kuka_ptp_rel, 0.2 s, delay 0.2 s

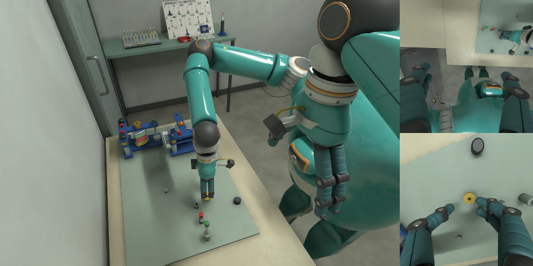R joints 113 54 -97 114 96 -69 6, 422 -96 67, 0 0 -100, 26 96 0, 40, tips 0 -31 145, 12 25 146, -12 25 146. L joints 128 66 -54 106 -51 115 -7, 343 146 405, 0 0 -100, 0 -100 0, 126, tips 0 75 145, 12 -74 147, -12 -74 147. Torso joints 443. Base. Camera 565 336 707, -21 -72 -66, -95 30 -2

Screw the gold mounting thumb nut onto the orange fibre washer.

R: PTP_REL {A1 -0.13, A2 -0.16, A3 -0.11, A4 -0.15, A5 -0.25, A6 0.12, A7 -0.13}
R: GRIP(36.4)
R: SET_thumb({thumb_x 0.0, thumb_y 1.9, thumb_z -0.1})
R: SET_index({index_x 0.0, index_y 1.4, index_z 0.3})
R: SET_middle({middle_x 0.0, middle_y 1.3, middle_z 0.3})
L: PTP_REL {A1 -0.05, A2 0.00, A3 -0.01, A4 -0.04, A5 -0.05, A6 0.00, A7 -0.07}
